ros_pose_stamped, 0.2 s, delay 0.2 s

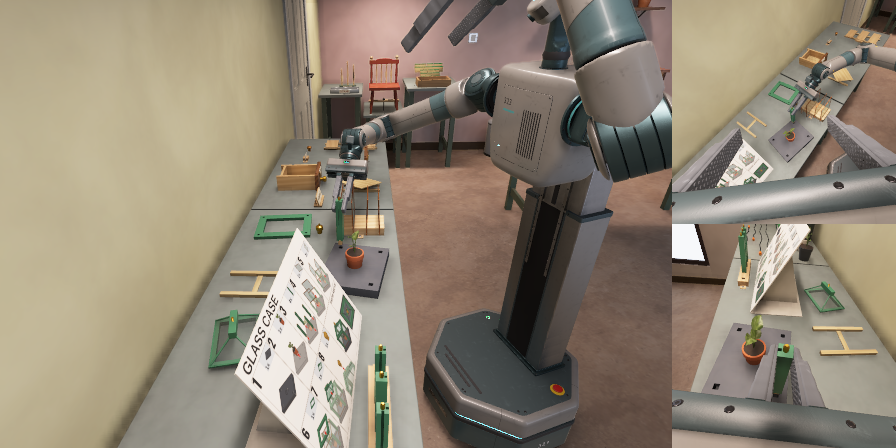R 617 -145 175, 44 69 -57, 84 -54 0, 19. L 516 166 656, 28 -66 -69, -92 -38 0, 128. Base. Camera 936 887 724, -25 -84 -49, -95 30 -4
right_pose: {position: {x: 0.6173, y: -0.1450, z: 0.1754}, orientation: {x: -0.777, y: -0.428, z: -0.405, w: 0.221}}
right_gripper: {position: 0.0189}
left_pose: {position: {x: 0.5156, y: 0.1663, z: 0.6561}, orientation: {x: 0.764, y: -0.513, z: 0.326, w: 0.216}}
left_gripper: {position: 0.1280}
base: {forward: 0.0000, left: 0.0000, turn_left: 0.000}

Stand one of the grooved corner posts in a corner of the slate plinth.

right_pose: {position: {x: 0.6175, y: -0.1449, z: 0.1575}, orientation: {x: -0.779, y: -0.428, z: -0.401, w: 0.222}}
right_gripper: {position: 0.0003}
left_pose: {position: {x: 0.5156, y: 0.1662, z: 0.6561}, orientation: {x: 0.764, y: -0.513, z: 0.326, w: 0.216}}
base: {forward: 0.0001, left: 0.0001, turn_left: 0.000}
